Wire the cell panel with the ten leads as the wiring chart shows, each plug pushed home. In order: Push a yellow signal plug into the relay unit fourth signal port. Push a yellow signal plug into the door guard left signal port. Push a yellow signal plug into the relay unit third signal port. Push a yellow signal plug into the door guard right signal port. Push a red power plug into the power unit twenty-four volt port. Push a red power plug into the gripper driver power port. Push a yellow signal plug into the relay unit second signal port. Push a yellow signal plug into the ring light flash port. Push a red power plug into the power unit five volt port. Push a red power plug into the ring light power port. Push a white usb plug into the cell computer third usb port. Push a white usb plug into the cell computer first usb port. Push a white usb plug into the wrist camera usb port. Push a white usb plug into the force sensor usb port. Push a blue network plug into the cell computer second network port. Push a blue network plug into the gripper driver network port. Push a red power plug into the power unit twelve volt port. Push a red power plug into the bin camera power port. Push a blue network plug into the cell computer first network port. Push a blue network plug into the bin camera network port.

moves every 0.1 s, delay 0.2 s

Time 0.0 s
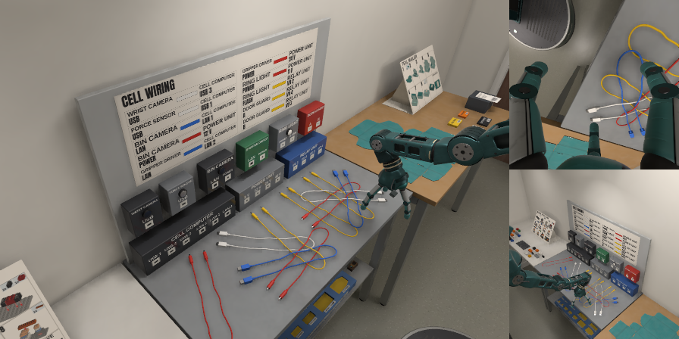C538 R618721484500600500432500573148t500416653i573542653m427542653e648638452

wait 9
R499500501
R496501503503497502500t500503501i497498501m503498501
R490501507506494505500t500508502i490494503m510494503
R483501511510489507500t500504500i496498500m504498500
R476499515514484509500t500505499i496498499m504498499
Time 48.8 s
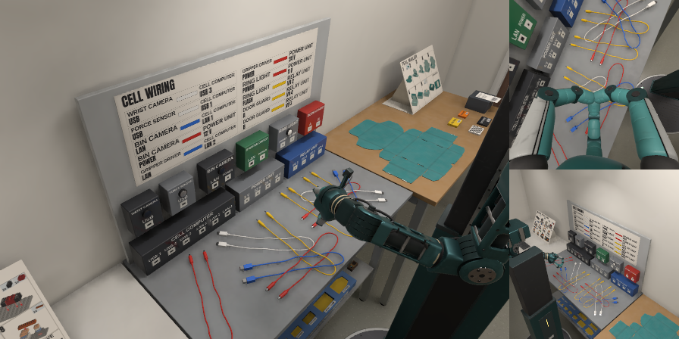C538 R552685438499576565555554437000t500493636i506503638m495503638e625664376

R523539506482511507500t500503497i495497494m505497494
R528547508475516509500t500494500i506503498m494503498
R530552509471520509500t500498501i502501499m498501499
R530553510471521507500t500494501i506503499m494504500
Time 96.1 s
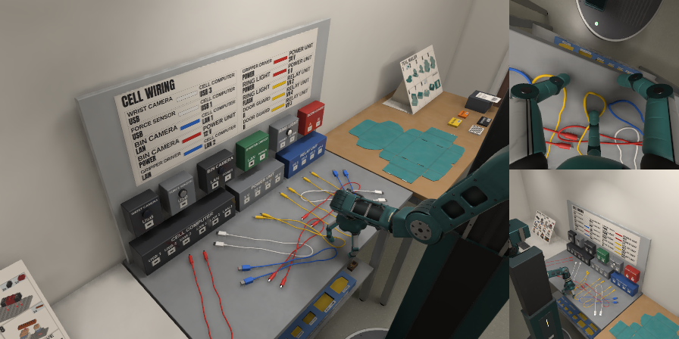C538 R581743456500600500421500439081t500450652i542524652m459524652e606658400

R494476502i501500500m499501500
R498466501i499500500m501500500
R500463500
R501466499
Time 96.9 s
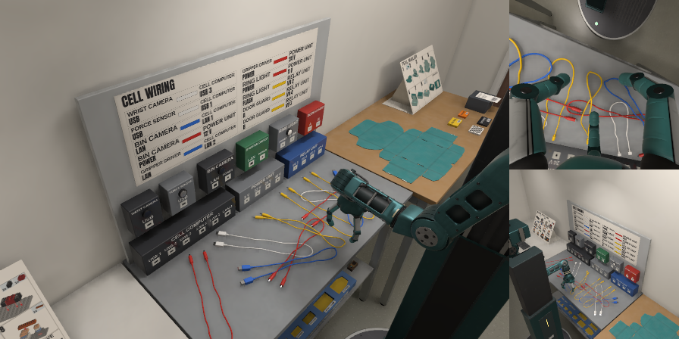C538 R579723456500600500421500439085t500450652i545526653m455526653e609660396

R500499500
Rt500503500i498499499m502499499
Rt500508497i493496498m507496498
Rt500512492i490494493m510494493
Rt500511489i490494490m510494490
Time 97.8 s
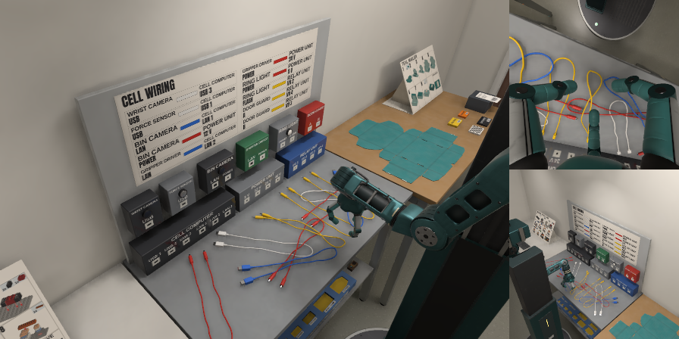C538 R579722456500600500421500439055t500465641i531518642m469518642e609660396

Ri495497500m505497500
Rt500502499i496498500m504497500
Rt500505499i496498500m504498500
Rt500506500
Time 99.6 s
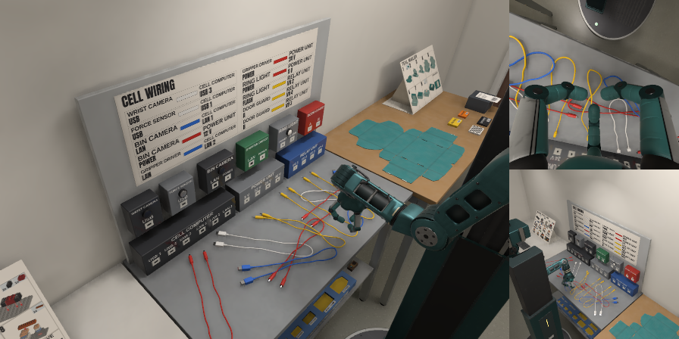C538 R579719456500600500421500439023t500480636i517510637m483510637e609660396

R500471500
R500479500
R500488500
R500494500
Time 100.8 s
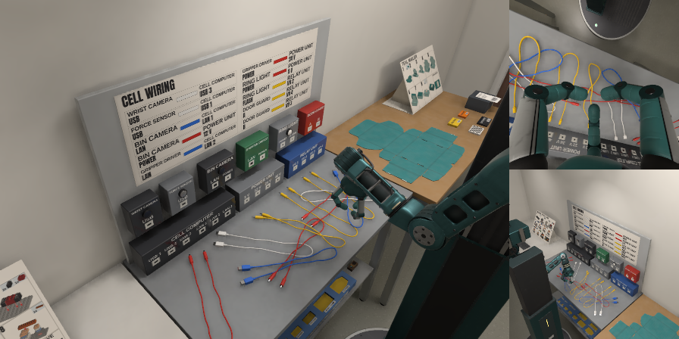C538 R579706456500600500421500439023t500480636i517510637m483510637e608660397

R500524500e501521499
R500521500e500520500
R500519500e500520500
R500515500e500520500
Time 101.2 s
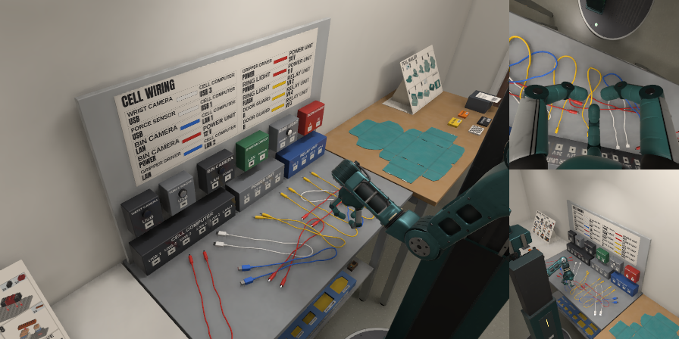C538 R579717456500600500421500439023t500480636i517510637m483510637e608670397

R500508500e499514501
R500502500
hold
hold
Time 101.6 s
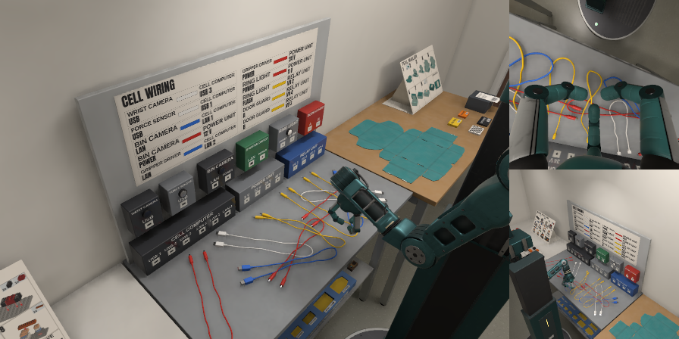C538 R579722456500600500421500439023t500480636i517510637m483510637e608678397

hold
R506501505500502500500
R512503511500506500500
R520505520500514500500
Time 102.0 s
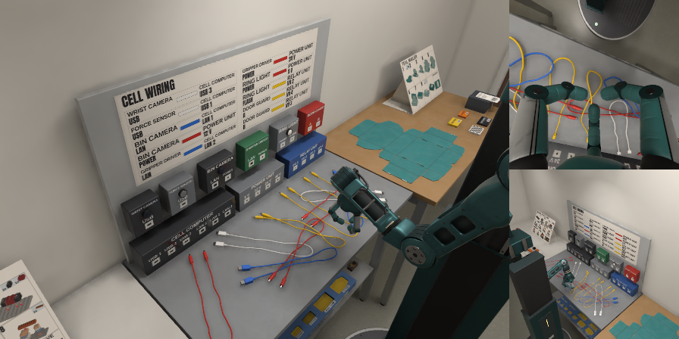C538 R579722457500600500421500439023t500480636i517510637m483510637e608678397

R529507528500521500500
R536508535500527500500
R539511537500529500500
R532518530500521500500
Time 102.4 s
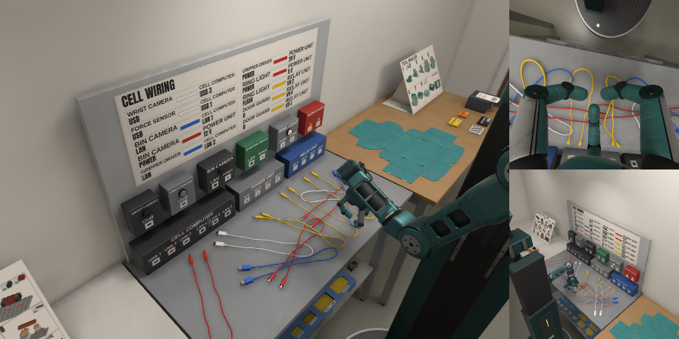C538 R589724467500600500408500460023t500480636i517510637m483510637e608676403

R521524520500511500500
R510522509501504499500
R503515502501501499500
R499508499
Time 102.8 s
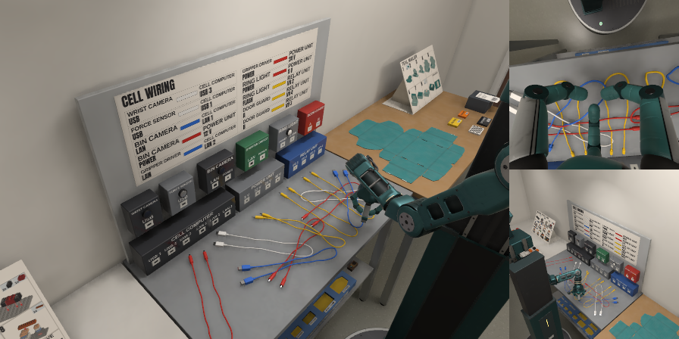C538 R601733479499600499401499486023t500480636i517510637m483510637e610671415

hold
R500500500
hold
hold
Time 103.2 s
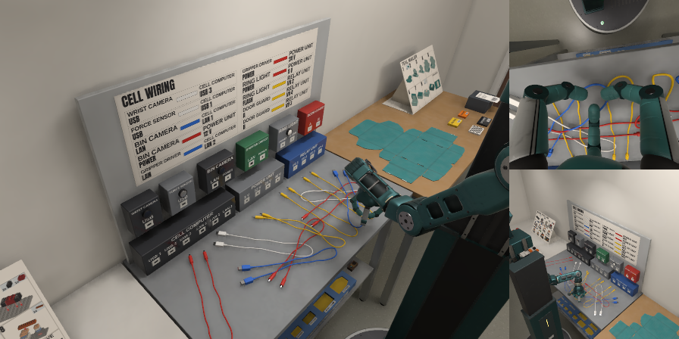C538 R601736479500600500401500486023t500480636i517510637m483510637e609670416

hold
R500506500
R500513500
R500517500
R500518500
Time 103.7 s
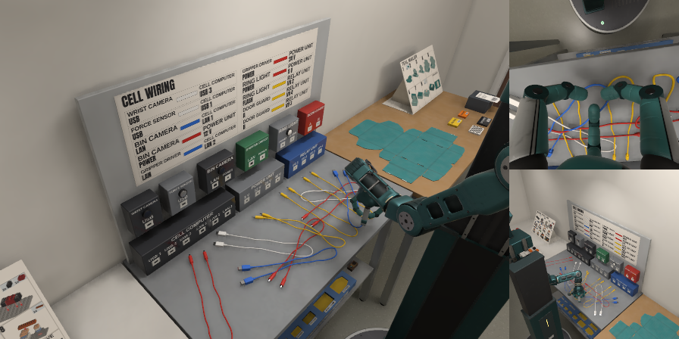C538 R601737479500600500401500486023t500480636i517510637m483510637e609670416

R500517500
R500514500
R500510500
R500507500
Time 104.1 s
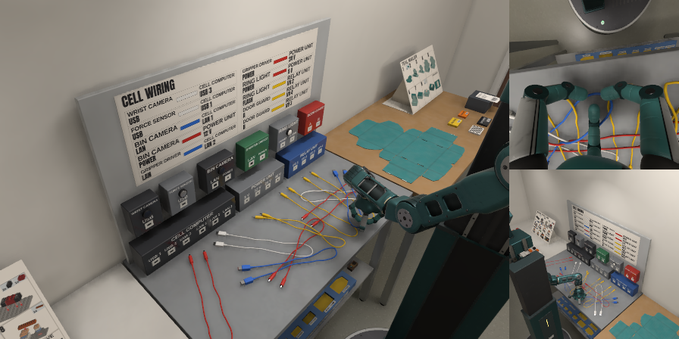C538 R601745479500600500401500486023t500480636i517510637m483510637e609669418

hold
hold
Rt500503500i498499500m502499500
Rt500505500i496498500m504498500
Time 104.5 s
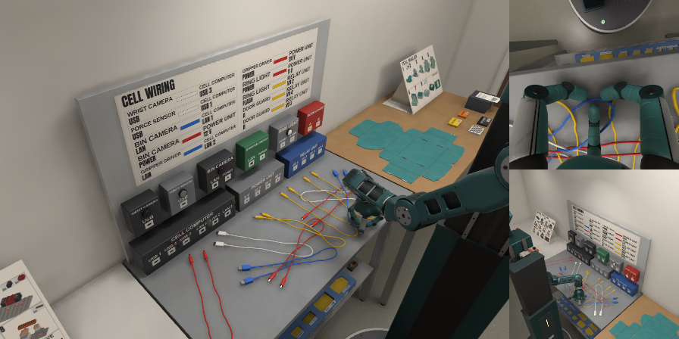C538 R601747479500600500401500486022t500480636i517510636m483510636e608668419

hold
Rt500504500i496498500m504498500
Rt500503501i496498501m504498501
Rt500503501i496498501m504498501
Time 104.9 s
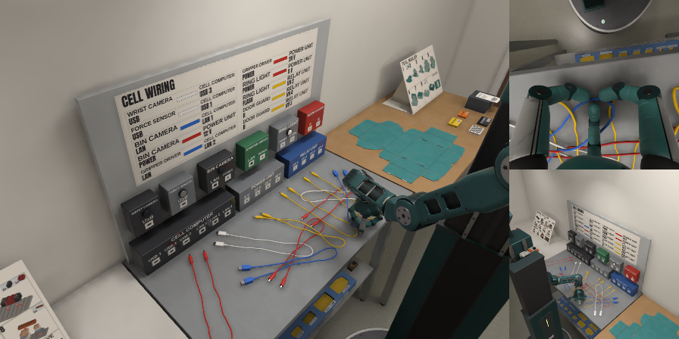C538 R601747479500600500401500486015t500485636i514508636m486508636e608668419

Rt500504500i496498500m504498500
R500498499t500504500i496498500m504497500
R500495499t500505500i496498500m504497500
R500491500t500504500i496497500m504497500
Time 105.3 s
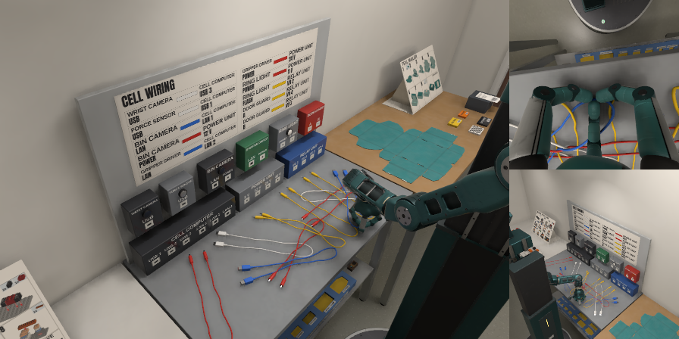C538 R601747479500600500401500486006t500489636i510506636m490506636e608668419

R500488500t500505500i495497499m505497499
R501482500t500506499i494496498m506496498
R501478500t500504496i494497495m506497495
R500479500t500510492i487493489m513492489
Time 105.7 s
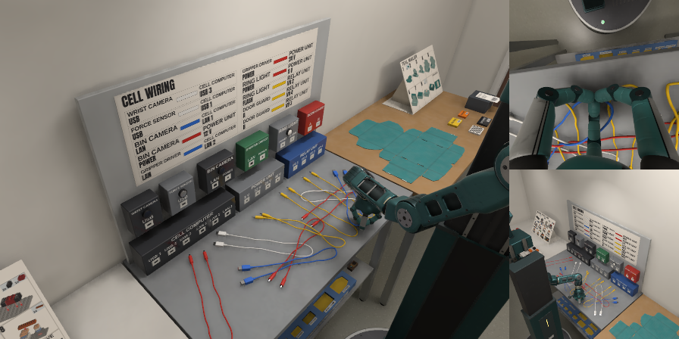C538 R601744479500600500401500486001t500492638i509505639m492505639e609669418

R500484500t500515488i482489483m519489482
R500491500t500516487i481489482m520488481
hold
hold
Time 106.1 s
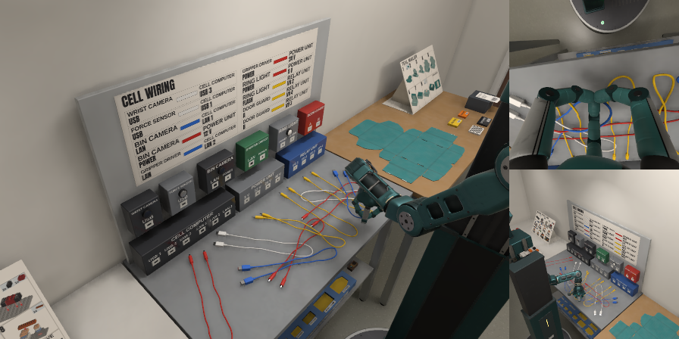C538 R601735479500600500401500486000t500492638i507504638m493504639e610671416

hold
hold
hold
hold
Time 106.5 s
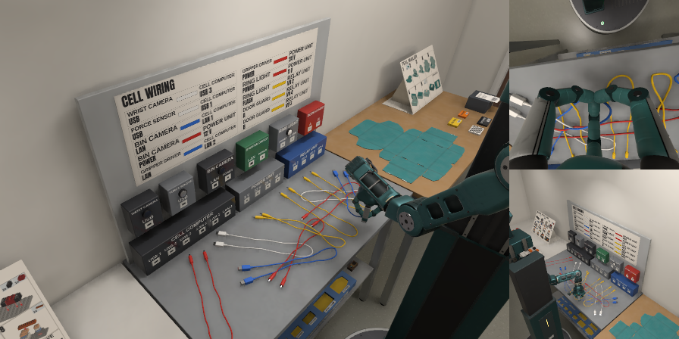C538 R601735479500600500401500486000t500493638i507504638m493504639e610671416

hold
hold
hold
hold
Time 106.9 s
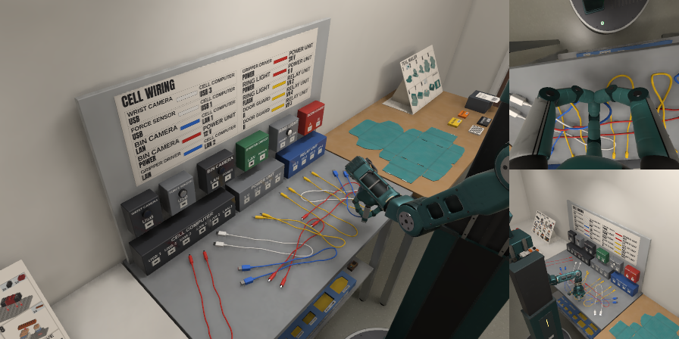C538 R601735479500600500401500486000t500493638i507504638m493504639e610671416

R500495500503500500500
R499488500507500500500
R499477501511500500500
R499467502515500500500
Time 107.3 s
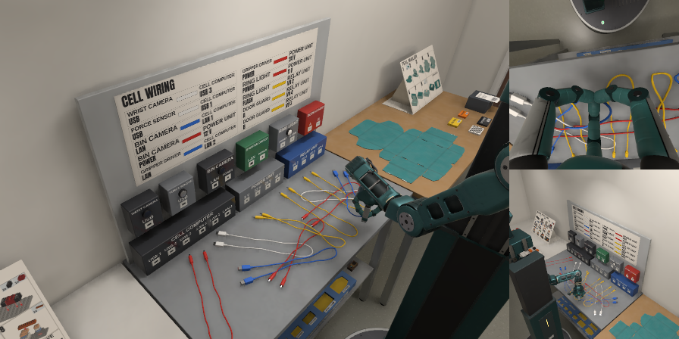C538 R601734479500600501401500486000t500493638i507504638m493504639e610671415

R498460502517500500500
R498457503517500500500
R498455504518500500500
R498455504518500500500
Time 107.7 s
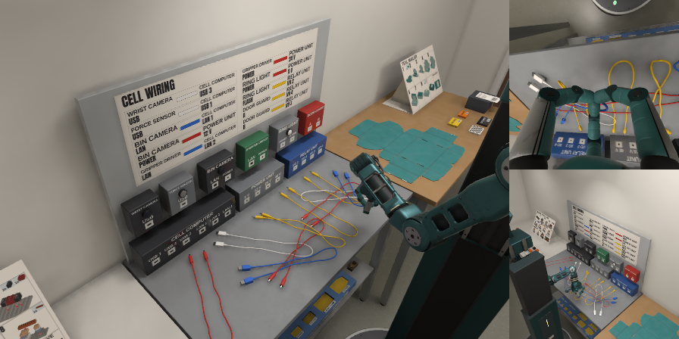C538 R601720480499597522401503487000t500493638i507504638m493504639e612675406

R498455504518500500500
R498455504518500499500
R498455504518500499500
R498456504518500500500
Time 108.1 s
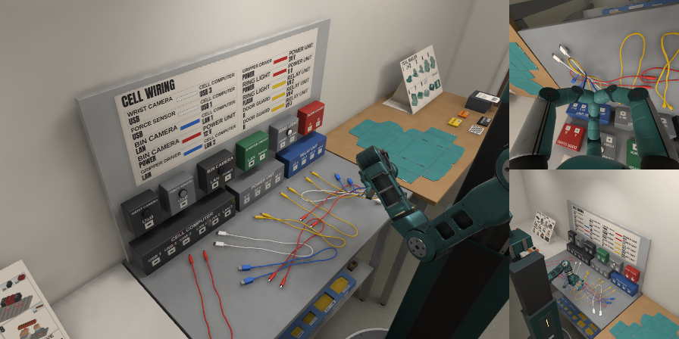C538 R600700483499588548401505488000t500493639i507504638m493504639e613678401

R498456504518500500500
R498456504518501500500
R498455504518500500500
R498455504517500500500
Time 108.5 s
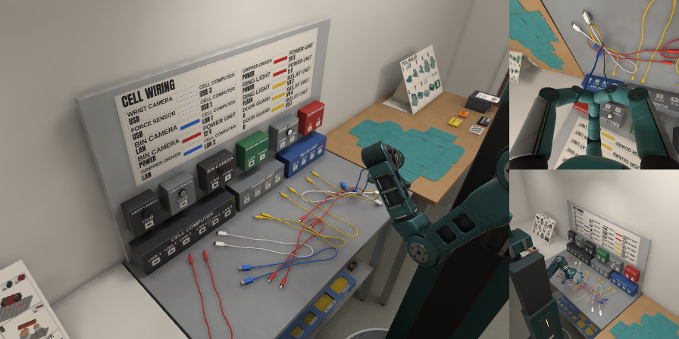C538 R599680485499572570401509489000t500493639i507504638m492504639e612678398

R498455505515500500500
R498454505512500500500
R498452506507500500500
R498452506
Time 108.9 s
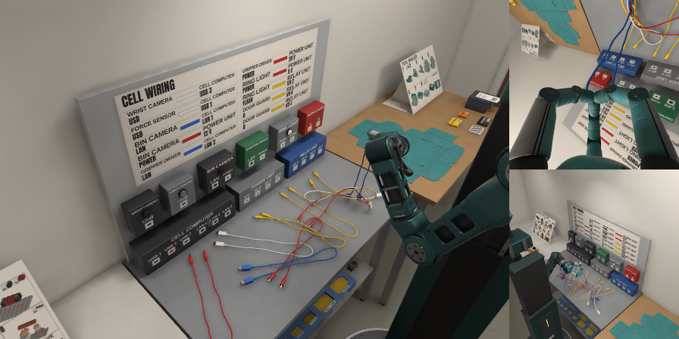C538 R598660487499553585401510492000t500493639i507504637m492504639e609677399

R498454506
R498459505
R499469503
R500481502
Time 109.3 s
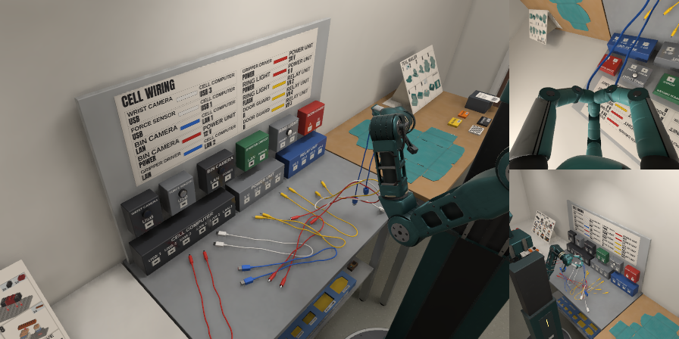C538 R597639490499547588401511493000t500493639i506504637m492504639e600670411

R500491501501500500500
R500497500
hold
hold
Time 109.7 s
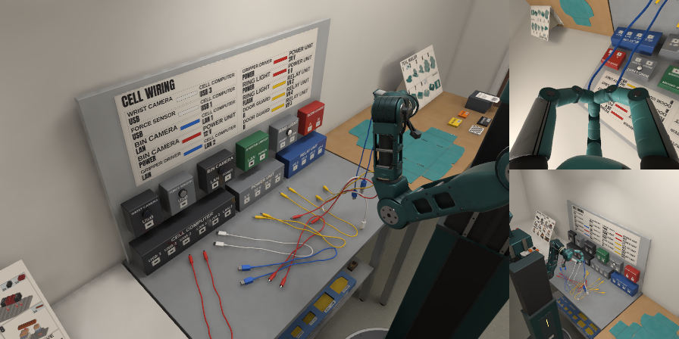C538 R596630491499547588401511493000t500493639i506504637m492504639e595665418

hold
hold
hold
hold
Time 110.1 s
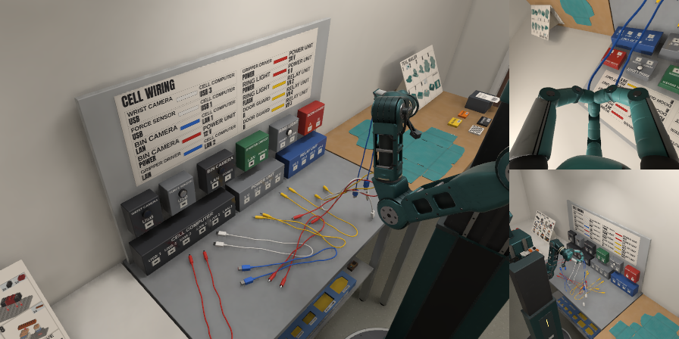C538 R596630491499547588401511493000t500493639i506504637m492504639e595665418

hold
hold
hold
hold
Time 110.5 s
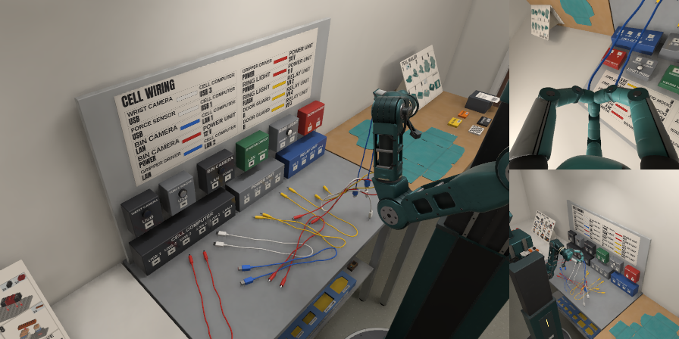C538 R596630491499547588401511493000t500493638i506504637m492504639e595665418

hold
hold
hold
hold
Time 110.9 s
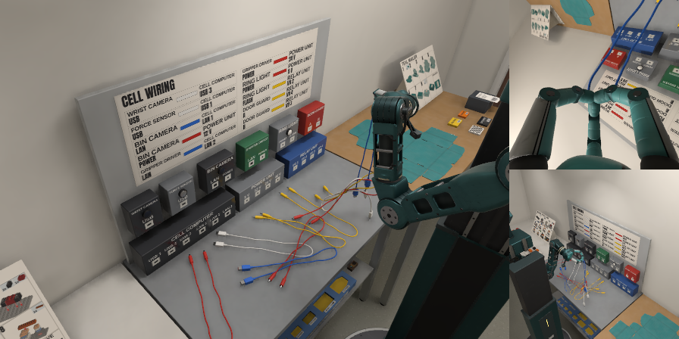C538 R596630491499547588401511493000t500493638i506504637m492504639e595665418

hold
hold
hold
hold
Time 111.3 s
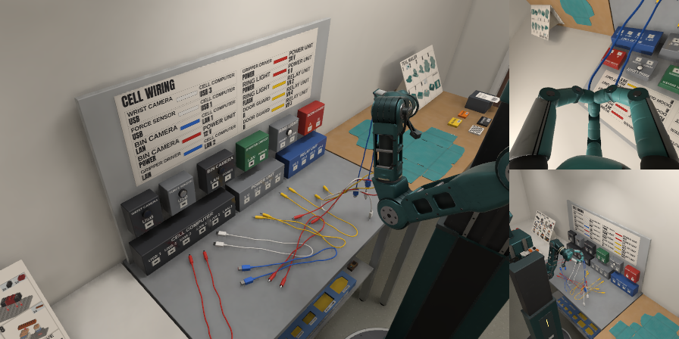C538 R596630491499547588401511493000t500493638i506504637m492504639e595665418

hold
hold
hold
hold
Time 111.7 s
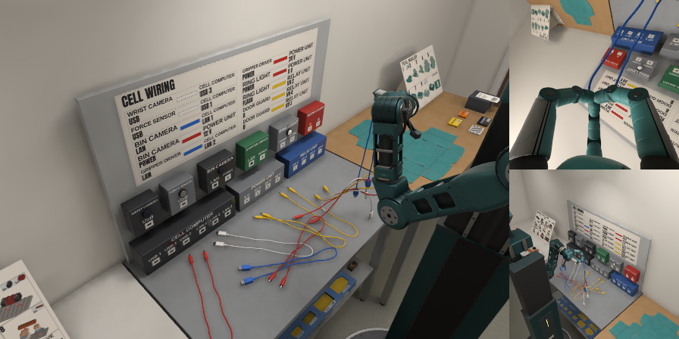C538 R596630491499547588401511493000t500493638i506504637m492504639e595665418

hold
hold
R502505506
R504510512
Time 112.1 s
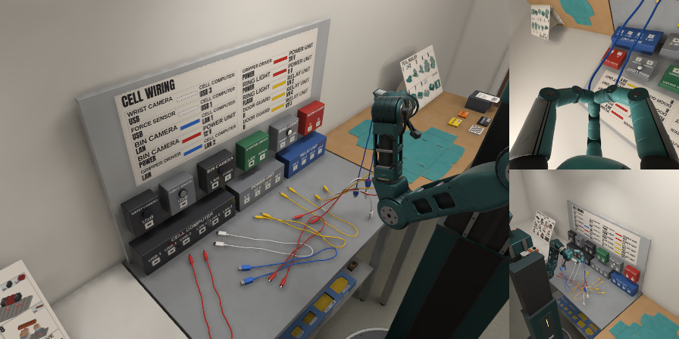C538 R596630491499547588401511493000t500493638i506504637m492504639e595665418

R507514518
R508516521
R508518521
R507518521
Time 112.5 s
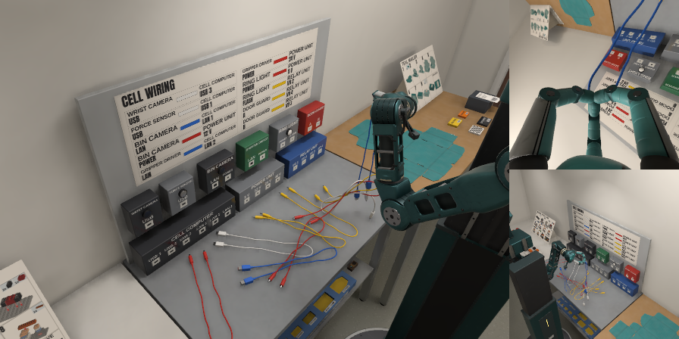C538 R598633496499547588401511493000t500493638i506504637m492504639e599666418

R507519520
R507520519
R506521518
R505522517
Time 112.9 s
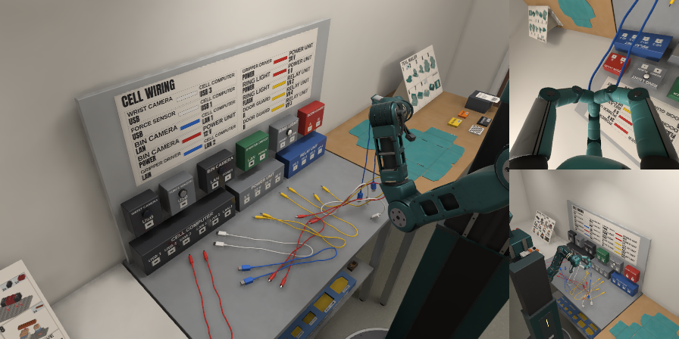C538 R601642506499547588401511493000t500493638i506504637m492504639e604668417

R504524514
R501525510499500500500
R495524503497500500500
R489523495495500500500
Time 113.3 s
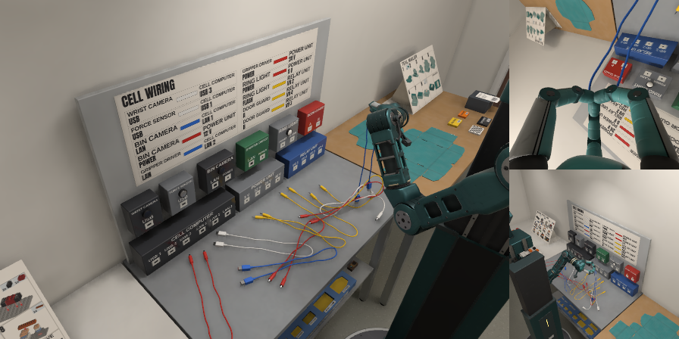C538 R603652513499547588401510493000t500493639i506504637m492504639e607670416

R485520489494500500500
R483518485494500500500
R482516483494500500500
R482514482494500500500
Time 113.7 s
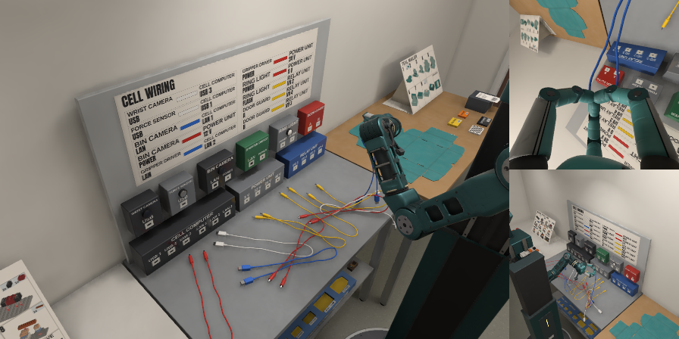C538 R599662512499553585401510492000t500493639i506504637m492504639e607671413

R482513482494500500500
R481513482494500500500
R481512482495500500500
R481512482495500500500
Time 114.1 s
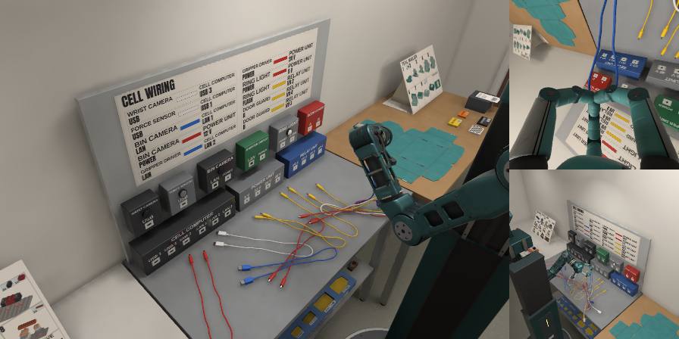C538 R591669504499560580401510491000t500493639i506504637m492504639e604672410

R481512482495500500500
R481511482495500500500
R481511481495499500500
R481511481495499500500
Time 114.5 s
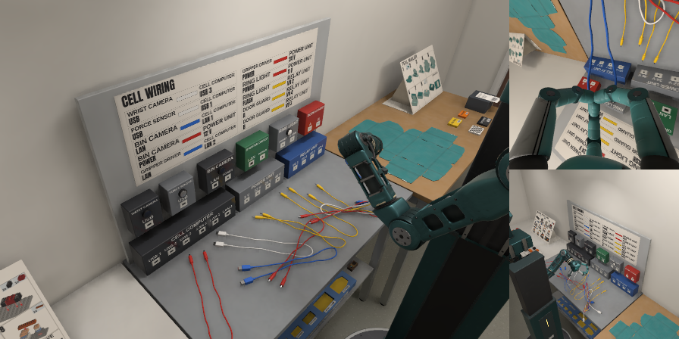C538 R583674495499566576401509491000t500493639i506504637m492504639e601673407

R481511482495500500500
R481510482496500501500
R484508485496500501500
R489506489497500500500
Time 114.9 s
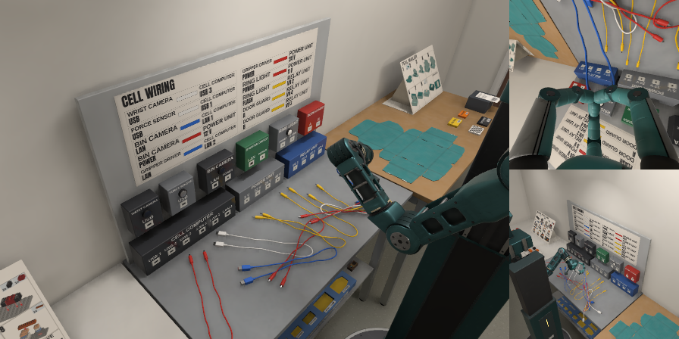C538 R575679487499571571401509490000t500493638i506504637m492504639e598673404

R494503495
hold
hold
hold
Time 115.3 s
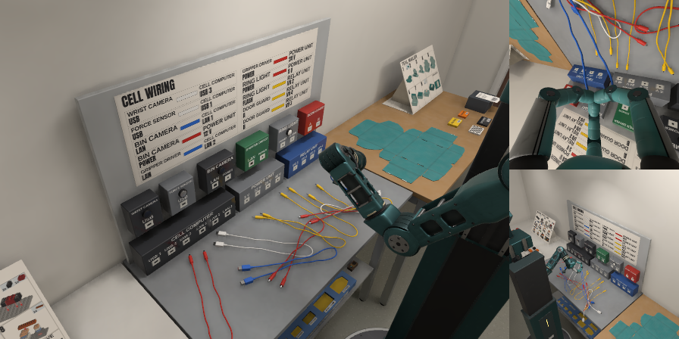C538 R570682482499573568401508490000t500493638i506504637m492504639e596672402

hold
hold
hold
hold
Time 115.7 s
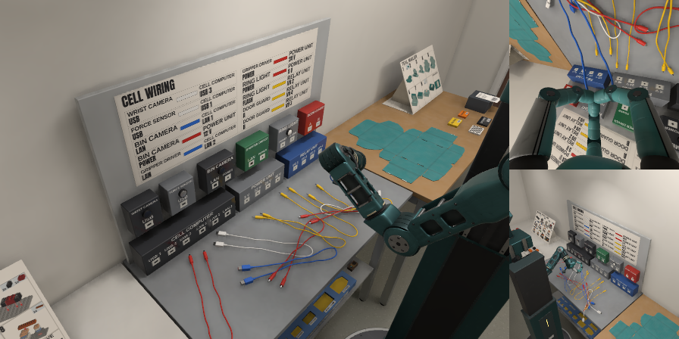C538 R570682482499573568401508490000t500493638i506504637m492504639e596672402

hold
hold
hold
hold
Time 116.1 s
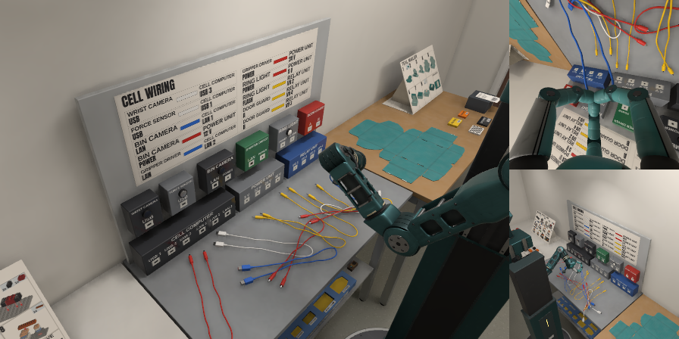C538 R570682482499573568401508490000t500493638i506504637m492504639e596672402

hold
hold
R501508499497500500500
R503516499493500500500
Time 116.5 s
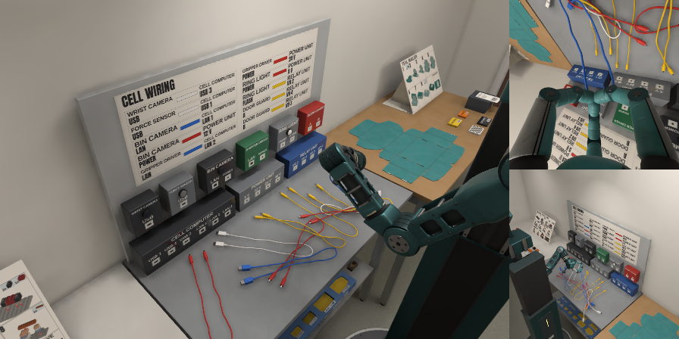C538 R570682482499573568401508490000t500493638i506504637m492504639e596672402

R505524500490500500500
R507527501489500500500
R514516502
R521501503499500500500
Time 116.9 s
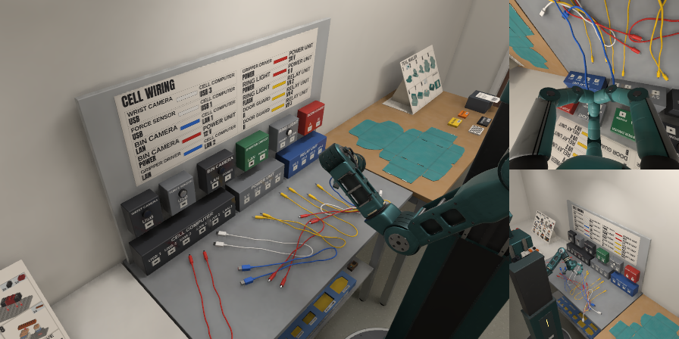C538 R571689482499579561401508489000t500493638i506504637m492504639e597672403

R523487505505500500500
R521478505509500500500
R519474506510500500500
R519474507510500500500
